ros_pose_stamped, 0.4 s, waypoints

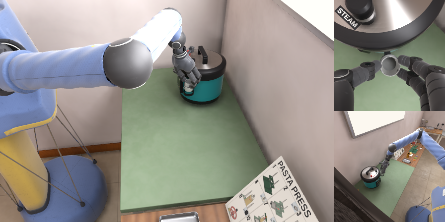R 795 -191 185, 29 17 -94, 50 -87 -1, 30, tips 0 -27 176, 15 26 178, -15 26 179. Base. Camera 393 -1173 916, 21 72 -66, 95 -31 -3
pose: {position: {x: 0.7947, y: -0.1915, z: 0.1845}, orientation: {x: -0.952, y: -0.255, z: -0.163, w: 0.046}}
gripper: {position: 0.0299}
thumb: {thumb_x: 0.0000, thumb_y: -0.0267, thumb_z: 0.1762}
index: {index_x: 0.0152, index_y: 0.0257, index_z: 0.1777}
middle: {middle_x: -0.0152, middle_y: 0.0258, middle_z: 0.1787}
base: {forward: 0.0000, left: 0.0000, turn_left: 0.000}

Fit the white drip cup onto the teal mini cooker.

pose: {position: {x: 0.7951, y: -0.1906, z: 0.1807}, orientation: {x: -0.952, y: -0.257, z: -0.160, w: 0.039}}
gripper: {position: 0.0149}
thumb: {thumb_x: 0.0000, thumb_y: -0.0149, thumb_z: 0.1728}
index: {index_x: 0.0152, index_y: 0.0176, index_z: 0.1752}
middle: {middle_x: -0.0152, middle_y: 0.0148, middle_z: 0.1754}
base: {forward: 0.0001, left: 0.0001, turn_left: 0.000}
